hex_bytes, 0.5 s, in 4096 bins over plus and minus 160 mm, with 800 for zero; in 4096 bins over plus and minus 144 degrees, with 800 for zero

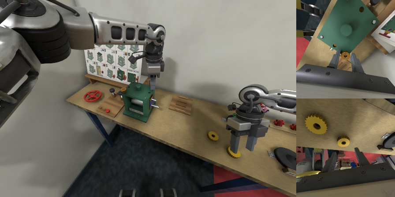R 355 395 138, 6 87 -50, 99 0 12, 55. L 21 287 393, 0 100 0, -3 0 100, 33. Base. Camera 1292, 0 70 72, 100 0 0

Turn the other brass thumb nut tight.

8008008008008008007ED7FF8047FD7FF8007F8DEB800800800
